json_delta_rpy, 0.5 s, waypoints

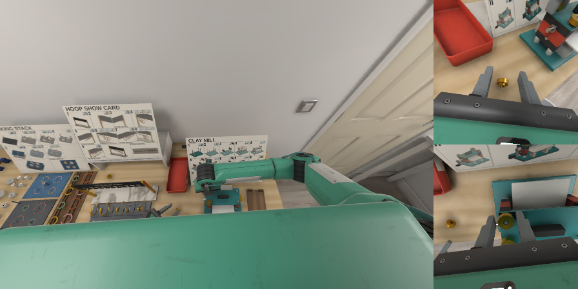R 353 22 120, 1 -1 -100, 6 -100 1, 36. L 290 201 70, 62 -58 -53, -68 -74 2, 44. Base. Camera 127 -2 839, 58 -4 -82, -6 -100 0

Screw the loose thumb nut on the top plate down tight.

{"right": {"position": {"x": -0.1, "y": -1.3, "z": 1.3}, "rotation": {"roll": 0.3, "pitch": 0.6, "yaw": 66.4}}, "left": {"position": {"x": -0.4, "y": -0.9, "z": 0.2}, "rotation": {"roll": 0.2, "pitch": -0.2, "yaw": -0.1}}, "base": {"forward": 0.0, "left": -0.1, "turn_left": 0.0}}
